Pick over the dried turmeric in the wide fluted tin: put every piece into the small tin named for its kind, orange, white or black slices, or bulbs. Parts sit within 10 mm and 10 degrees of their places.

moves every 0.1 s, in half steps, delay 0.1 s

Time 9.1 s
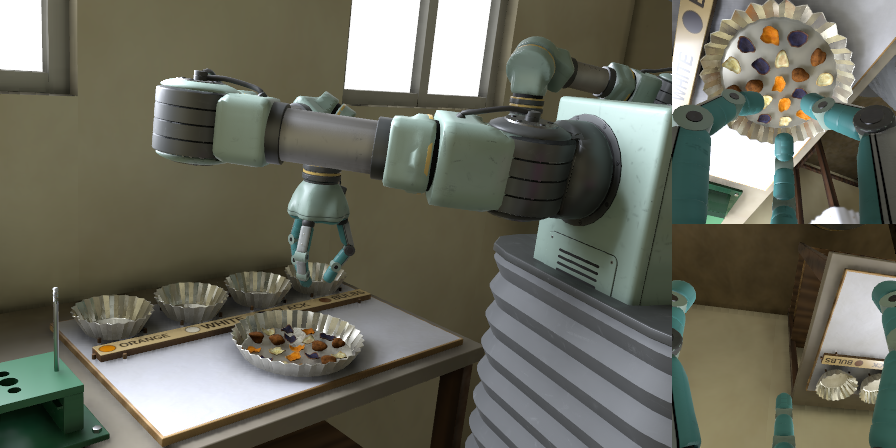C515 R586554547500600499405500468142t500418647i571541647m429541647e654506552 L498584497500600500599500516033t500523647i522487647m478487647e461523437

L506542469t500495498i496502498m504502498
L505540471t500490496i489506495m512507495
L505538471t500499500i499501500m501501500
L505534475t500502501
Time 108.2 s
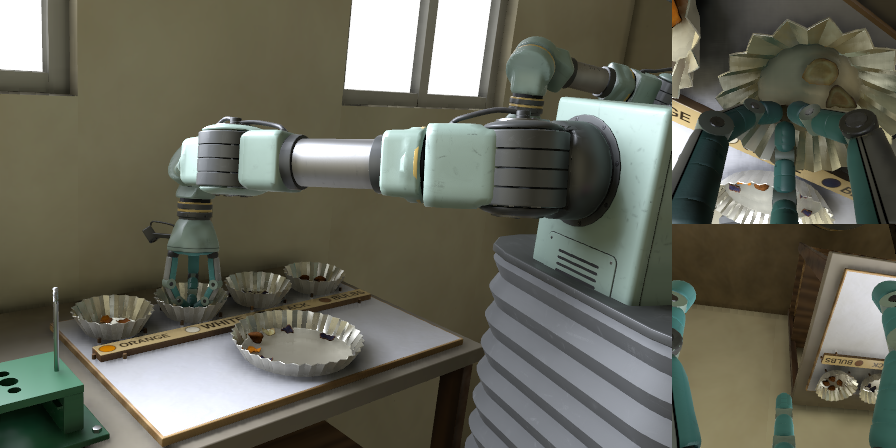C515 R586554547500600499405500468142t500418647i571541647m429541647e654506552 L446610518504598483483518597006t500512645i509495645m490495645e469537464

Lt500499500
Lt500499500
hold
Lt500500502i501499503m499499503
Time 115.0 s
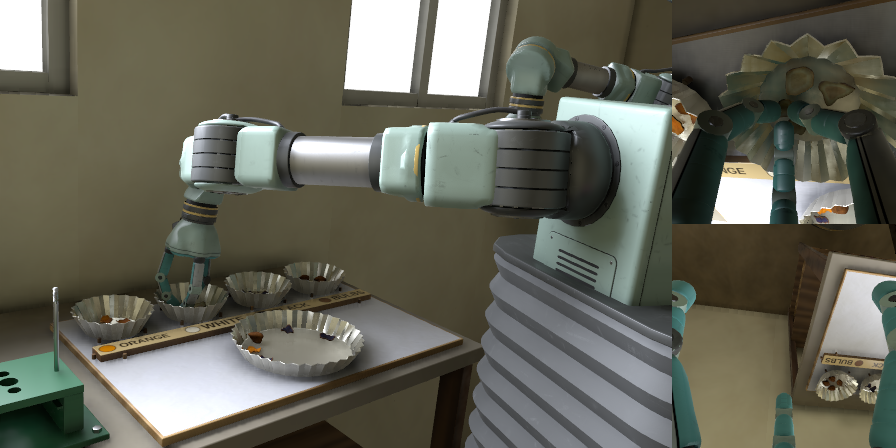C515 R586554547500600499405500468142t500418647i571541647m429541647e654506552 L442610520488598488548517586010t500514646i511494646m489493646e468535461

L524444475502508497500
L548448449503510495500
L570462427504510493500
L583480412504510493500
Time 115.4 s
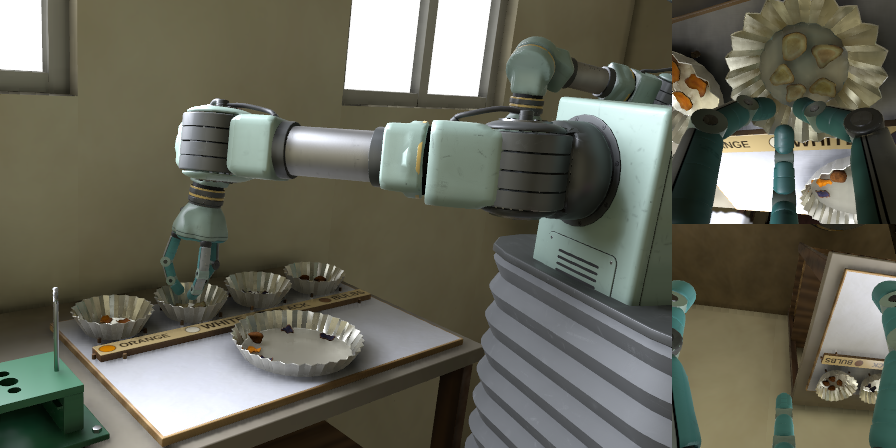C515 R586554547500600499405500468142t500418647i571541647m429541647e654506552 L447601516489599489552515584017t500517647i514492647m485492646e465531455

L592492405502510492500
L593500404502510492500
L595502405502508492500
L591502407504508493500
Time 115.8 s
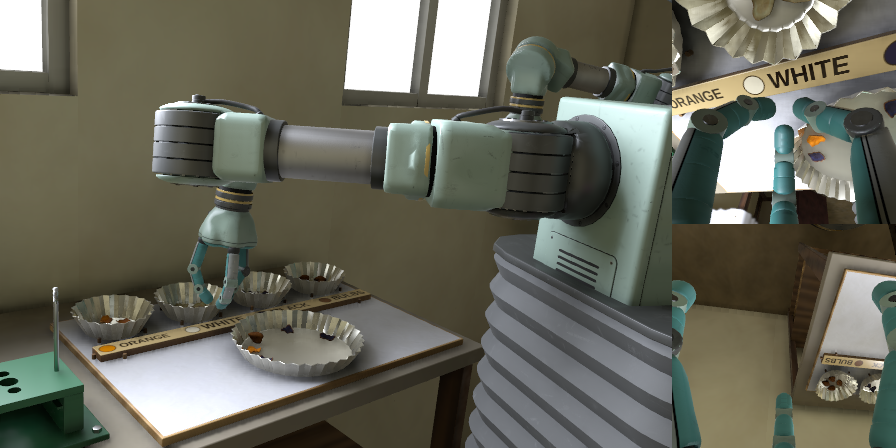C515 R586554547500600499405500468142t500418647i571541647m429541647e654506552 L462599501492599492558511581018t500517647i514492647m485492646e461529437

L589502411504510493500
L578502421503510495500
L564504433503510495500
L545504450503510495500
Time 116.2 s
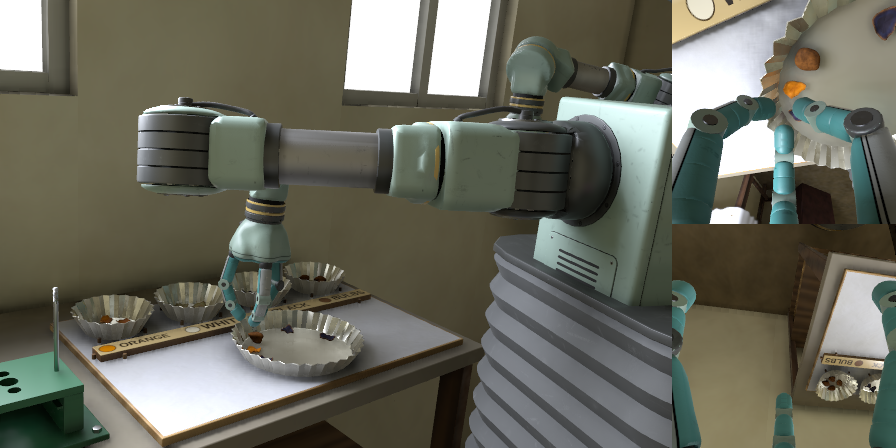C515 R586554547500600499405500468142t500418647i571541647m429541647e654506552 L477599487494600495562508578018t500517647i514492647m485492646e461529423

L529502466504510493500
L516502480
hold
hold
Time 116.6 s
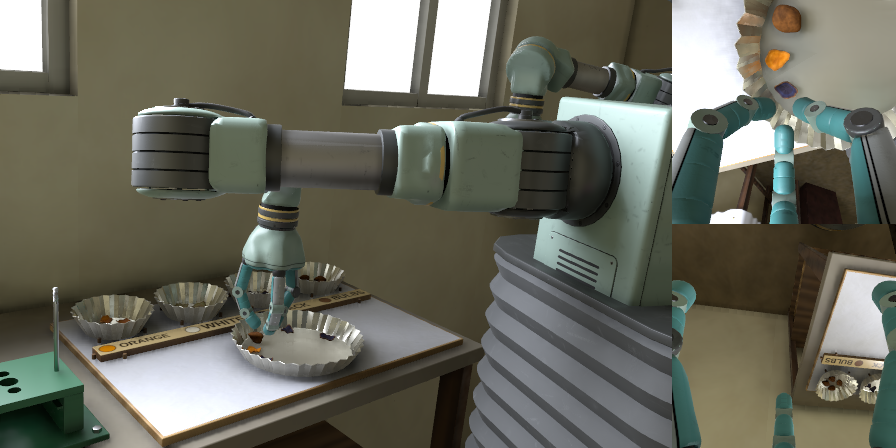C515 R586554547500600499405500468142t500418647i571541647m429541647e654506552 L482599481497600497566504575018t500517647i514492647m485492646e462529417

hold
hold
L499522497t500502500i502499500m498499500
L499544497
L499562497
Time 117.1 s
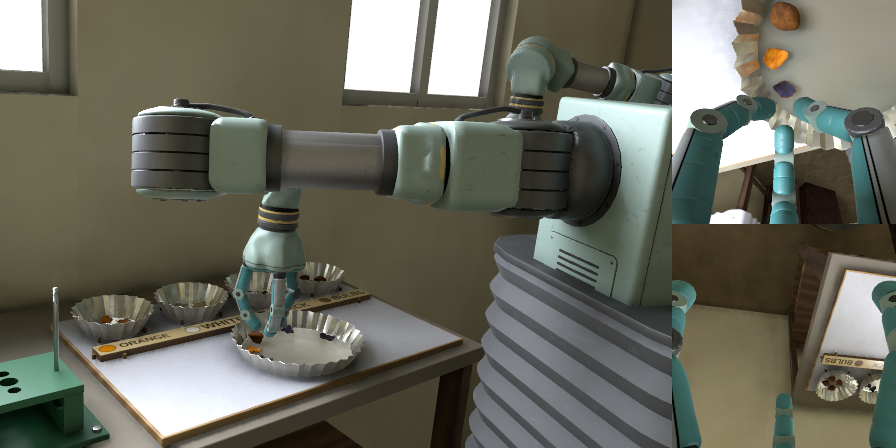C515 R586554547500600499405500468142t500418647i571541647m429541647e654506552 L482602481497600497566504575020t500518647i516491646m484491646e462530417

L498564499i501499500
L498552499500500500500
L499538497
hold
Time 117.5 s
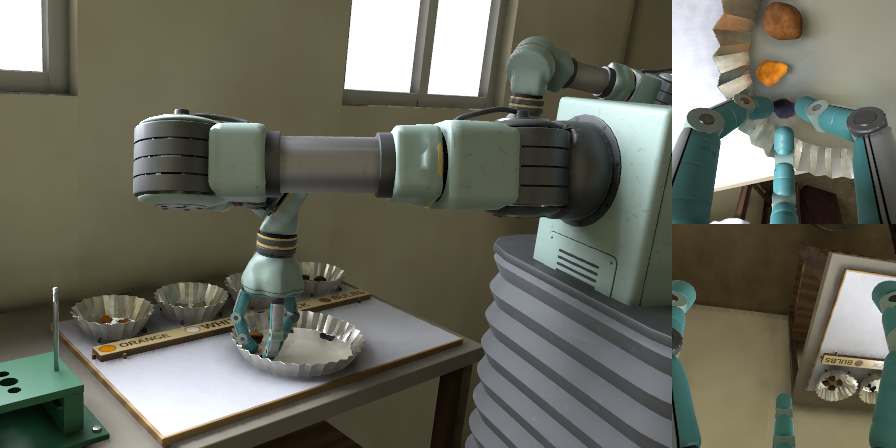C515 R586554547500600499405500468142t500418647i571541647m429541647e654506552 L482610481497600497566505575022t500519647i516490647m483491646e461532419

hold
hold
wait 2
Lt500495500i496502500m504502500
hold
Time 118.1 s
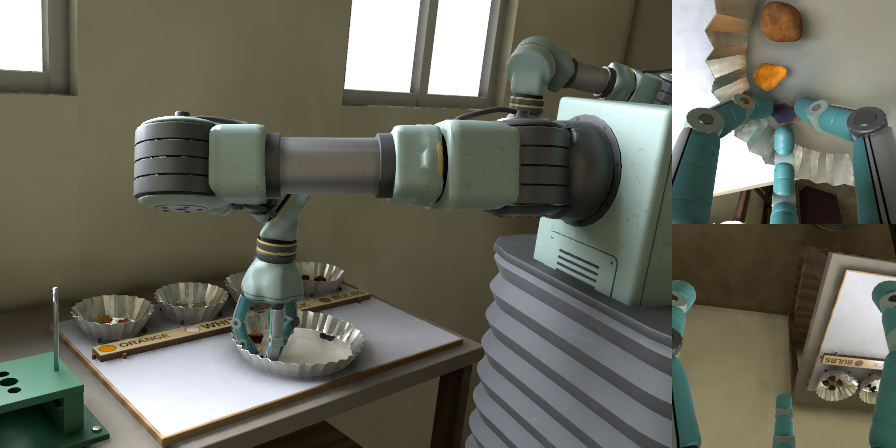C515 R586554547500600499405500468142t500418647i571541647m429541647e654506552 L482611481497600497566504575022t500519646i516490647m483491646e461532419

Lt500495500i496503500
Lt500495500i496503500
Lt500499499i498501499
Lt500497498i495502497m506503497
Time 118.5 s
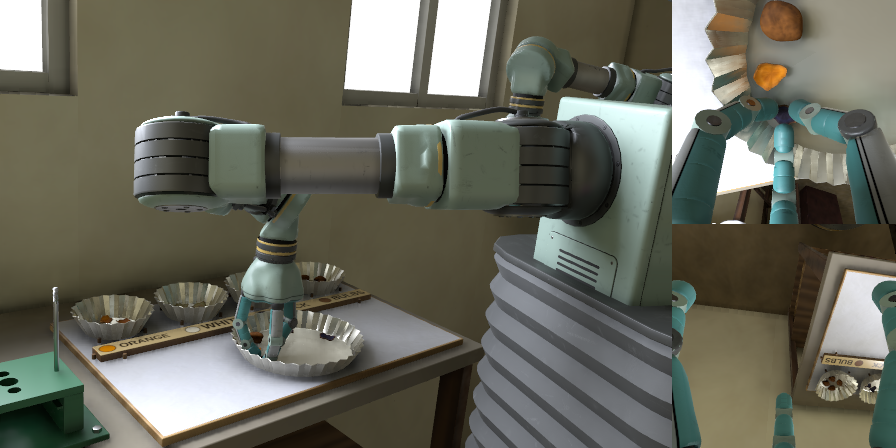C515 R586554547500600499405500468142t500418647i571541647m429541647e654506552 L482611481497600497566504575012t500513647i513493647m486492647e461532419

Lt500495497i492504496m509505496
hold
L498498499
L498486499
